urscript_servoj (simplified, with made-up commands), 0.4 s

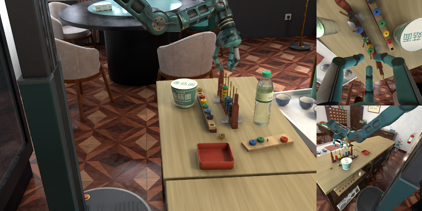R joints -14 39 65 -39 -93 -109, 603 58 986, 0 0 -100, -45 89 0, 30, tips 0 -23 152, 20 12 152, -21 12 153. Torso joints 794. Base. Camera 222 -1224 1492, 6 89 -46, 100 -9 -4
servoj([-0.2402, 0.6853, 1.1350, -0.6772, -1.6200, -1.9008])
rq_move(203)
set_thumb([0.000, -0.023, 0.152])
set_index([0.020, 0.012, 0.152])
set_middle([-0.021, 0.012, 0.153])
set_torso([0.794])
set_base([0.000, 0.000, 0.0000])

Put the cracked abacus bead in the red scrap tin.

servoj([-0.1778, 0.6489, 1.1170, -0.6643, -1.5425, -1.9170])
set_index([0.019, 0.011, 0.152])
set_middle([-0.021, 0.011, 0.152])
set_base([0.000, 0.000, 0.0005])
